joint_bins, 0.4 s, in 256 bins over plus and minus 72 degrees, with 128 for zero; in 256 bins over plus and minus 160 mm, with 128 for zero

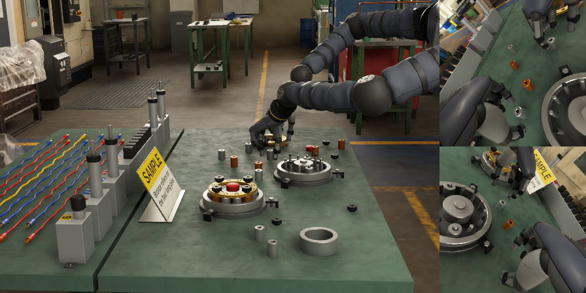R joints 83 66 -112 103 78 -26 2, 515 -279 935, 0 0 -100, 78 63 0, 26, tips 15 19 124, 15 75 126, 6 44 72, -10 41 63, -22 40 57. L joints 67 8 -85 71 58 -48 17, 581 -108 937, -1 1 -100, -63 77 1, 25, tips 15 -19 124, 16 -75 125, 6 -44 72, -10 -41 62, -22 -40 56. Torso joints 802. Base. Camera 753 1590 1435, -2 -96 -27, -100 2 -3

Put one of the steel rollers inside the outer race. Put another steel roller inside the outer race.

119 123 133 103 168 130 81 69 128 128 128 128 128 128 128 128 128 128 128 130 128 128 129 125 120 128 107 135 136 115 69 128 129 128 128 128 128 128 129 129 128 128 130 128 128 130 128 128 128 128
